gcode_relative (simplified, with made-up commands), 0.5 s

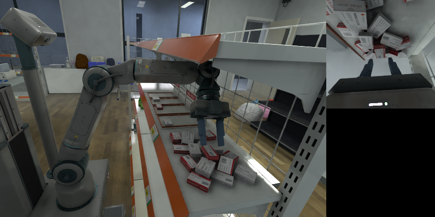R 525 -223 1029, -11 -64 -76, 99 -8 -8, 44. Base. Camera 290 -561 1280, 22 90 -38, 98 -21 5

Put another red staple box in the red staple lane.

G91 G1 X-2.3 Y-0.8 Z-23.9 A0.3 B-0.4 C0.5 S44.0
